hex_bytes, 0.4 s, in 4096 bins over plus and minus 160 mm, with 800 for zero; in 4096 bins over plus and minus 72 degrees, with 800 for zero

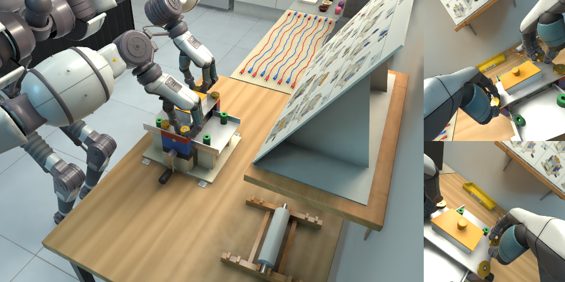R -73 634 729, 0 100 -1, 93 0 -36, 14, tips 22 43 152, 35 78 154, 8 77 153. L -40 634 929, -1 100 -1, -91 -1 40, 14, tips 20 -42 152, 35 -79 154, 8 -73 152. Base. Camera 1607, 1 68 73, 100 -1 0

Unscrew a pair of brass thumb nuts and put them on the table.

7F58038037FB800408FDE7DA6B789582A8BE84280689E8478077FA7F580C8043C3FFA7C690B86C82575F8368017B3826800800800
